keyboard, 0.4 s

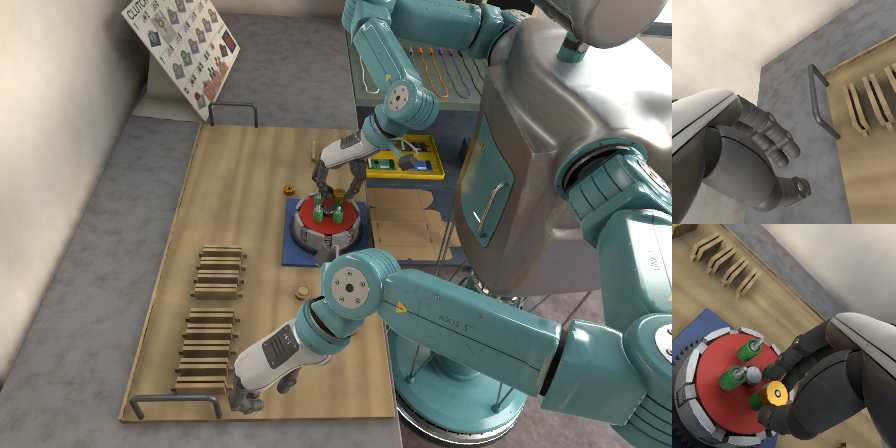R 52 591 656, 2 100 2, -100 2 8, 23, tips 14 27 124, 24 65 125, 7 65 125. L -40 581 256, 0 100 0, 89 0 45, 21, tips 15 -29 125, 23 -64 126, 7 -65 126. Base. Camera 1552, 6 72 69, 100 -8 0

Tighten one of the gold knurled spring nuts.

R> s1 k1 q23 l1 x1
